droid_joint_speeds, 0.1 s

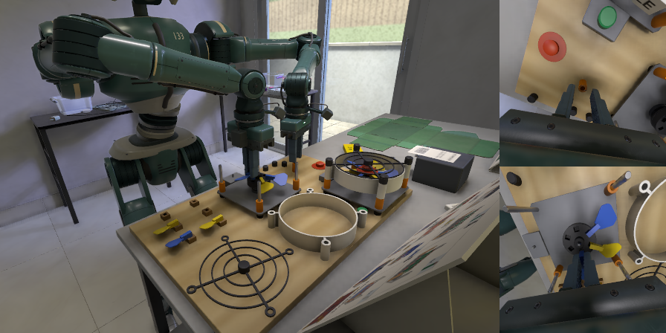R joints 96 1 -108 84 -81 73 -16, 420 69 98, -1 0 -100, 99 12 -1, 7. L joints 90 64 -107 120 -99 76 77, 378 269 69, 0 1 -100, 34 -94 0, 28. Torso joints 386. Base. Camera 912 -298 394, -73 54 -42, 61 79 -4

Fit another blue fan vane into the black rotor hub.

[-0.02, 0.02, -0.02, 0.01, -0.02, -0.02, -0.01, 1.00, 0.00, 0.00, 0.00, 0.00, 0.00, 0.00, 0.00, 0.74, 0.000, 0.000, 0.000, 0.00]
